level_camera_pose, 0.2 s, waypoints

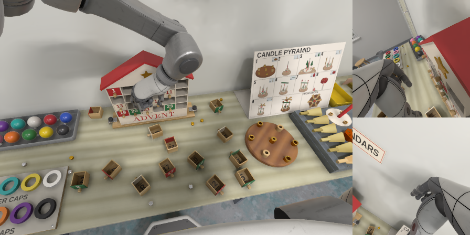R 222 79 499, 0 100 0, -18 0 98, 104, tips 9 -10 133, 25 112 135, 7 113 135, -11 113 131. L -96 445 393, -3 99 17, 96 -2 27, 37, tips 13 -14 134, 16 -88 135, 7 -47 80, -11 -43 71. Base. Camera 660, 0 80 60, 100 0 0
R556520375500600500482500598104t500500500i500500500m500500500r500500500 L476611348497599517596498527037t500500500i500500500m500500500r500500500 B500500500

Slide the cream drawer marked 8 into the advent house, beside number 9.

R555520375500600500482500598104 L473616335502600499593498538038t499500500m500500499r500500499
